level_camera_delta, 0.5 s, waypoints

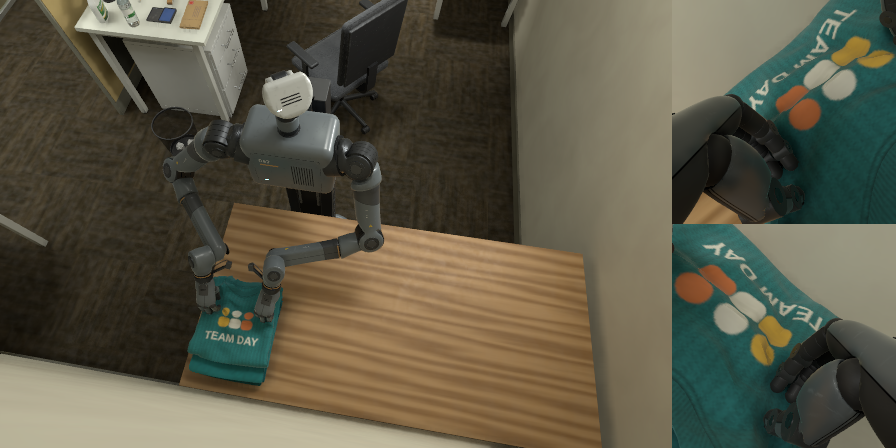R -447 1472 347, 3 100 0, -7 0 -100, 16, tips 17 29 123, 25 62 124, 6 61 124, -13 57 121. L -265 1474 321, -4 100 2, 29 -1 96, 15, tips 17 -29 123, 25 -59 124, 6 -61 124, -13 -56 121. Base. Camera 1557, 0 91 41, 100 0 0

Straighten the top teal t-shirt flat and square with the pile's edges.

R499502495502500500499t500501500i500500499m500501501r500500500 L499501494501500500501t500499500i500497500m500498501r500500500 B500500500
